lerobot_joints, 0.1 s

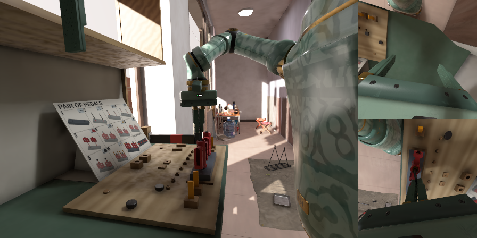R joints 142 47 -131 132 127 -78 164, 385 -209 963, 0 0 -100, 94 34 0, 4. L joints 137 51 -99 101 163 -131 99, 460 268 1141, 0 0 -100, 0 100 0, 110. Torso joints 265. Base. Camera 299 397 1078, 24 -96 -13, -97 -24 -5
{"right_j1.pos": 141.8, "right_j2.pos": 46.5, "right_j3.pos": -131.2, "right_j4.pos": 131.6, "right_j5.pos": 127.5, "right_j6.pos": -78.3, "right_j7.pos": 164.2, "right_grip.pos": 4, "left_j1.pos": 136.6, "left_j2.pos": 51.2, "left_j3.pos": -99.4, "left_j4.pos": 101.0, "left_j5.pos": 163.5, "left_j6.pos": -131.1, "left_j7.pos": 98.9, "left_grip.pos": 100, "t1.pos": 265.2, "forward.pos": 0.0, "left.pos": 0.0, "turn_left.pos": 0.0}

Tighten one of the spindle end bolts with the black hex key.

{"right_j1.pos": 140.2, "right_j2.pos": 46.8, "right_j3.pos": -129.7, "right_j4.pos": 130.6, "right_j5.pos": 128.0, "right_j6.pos": -79.3, "right_j7.pos": 157.6, "right_grip.pos": 0, "left_j1.pos": 136.6, "left_j2.pos": 51.2, "left_j3.pos": -99.4, "left_j4.pos": 101.0, "left_j5.pos": 163.5, "left_j6.pos": -131.1, "left_j7.pos": 98.9, "left_grip.pos": 100, "t1.pos": 265.1, "forward.pos": 0.0, "left.pos": 0.0, "turn_left.pos": 0.0}
